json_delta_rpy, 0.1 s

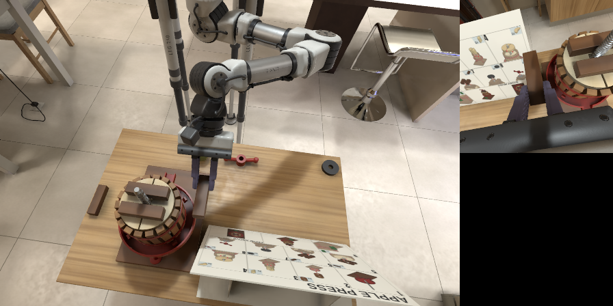R 779 -50 997, 62 -13 -77, -21 -98 0, 25. Base. Camera 995 -36 1504, -49 9 -86, 11 99 4

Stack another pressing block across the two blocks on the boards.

{"arm": {"position": {"x": 1.0, "y": -18.5, "z": 8.8}, "rotation": {"roll": 0.1, "pitch": 0.2, "yaw": -0.6}, "grip": 0.00}}
